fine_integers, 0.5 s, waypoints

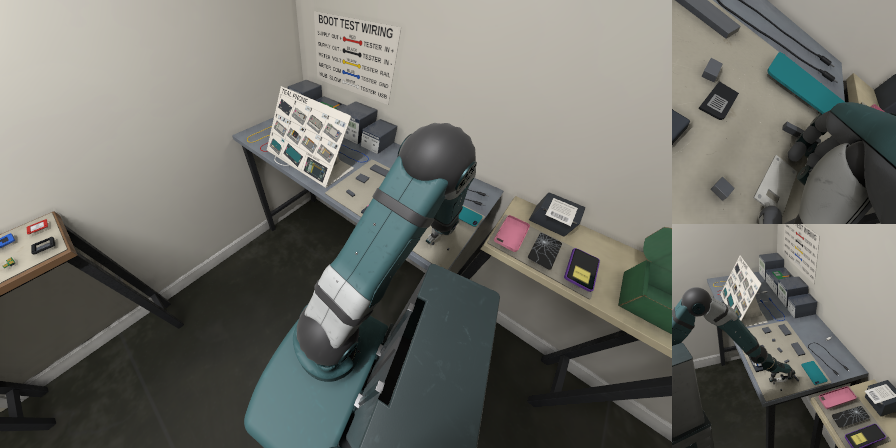R -66 -525 852, 6 -3 -100, -35 -94 0, 32, tips 15 15 108, 16 80 109, 6 44 74. Base. Head -59 50. Camera -21 108 1540, 33 -55 -77, -86 -51 0
-6586,-52476,85233,30728,-5627,1073,3205,1493,1461,10832,1558,7951,10946,620,4380,7405,0,0,0,-10350,8736

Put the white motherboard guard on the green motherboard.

-6554,-52503,84910,30720,-5632,1074,2462,1646,1924,10594,1661,7253,10719,620,4301,7379,2,0,1,-10335,8746
